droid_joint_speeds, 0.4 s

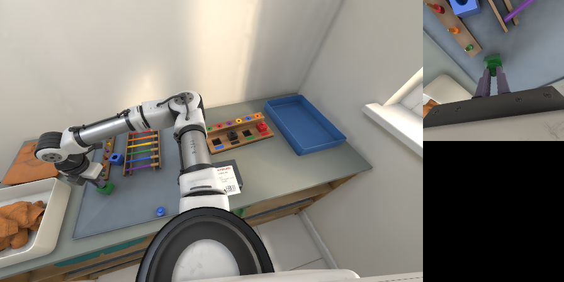R joints 0 91 -96 107 88 -82 119, 532 393 895, 1 3 -100, -21 -98 -3, 14. Torso joints 675. Base. Camera 246 -6 1461, 62 -5 -78, -7 -100 0

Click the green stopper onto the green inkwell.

[-0.01, -0.07, -0.06, -0.03, -0.08, 0.04, -0.01, 1.00, 0.000, 0.000, 0.000, 0.000]
